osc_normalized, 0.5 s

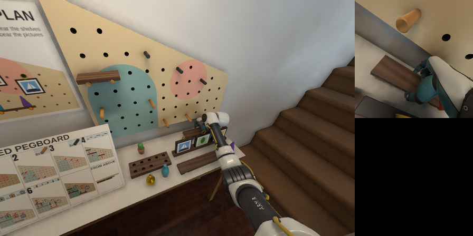R 650 -447 45, 9 8 -99, 100 -1 9, 35, tips 15 12 124, 15 79 125, 6 45 63, -10 42 57, -22 42 51. Base. Head -24 31. Camera 135 -41 638, 71 -34 -61, -40 -91 5

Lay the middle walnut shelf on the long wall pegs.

[-0.144, 0.253, 0.534, 0.045, 0.267, -0.015, 0.59, -0.003, -0.006, 0.001, 0.000, 0.002, 0.003, 0.000, 0.000, 0.000, -0.002, 0.014, -0.008, 0.000, 0.000, 0.000, 0.000, 0.000, 0.000, 0.000, 0.000]
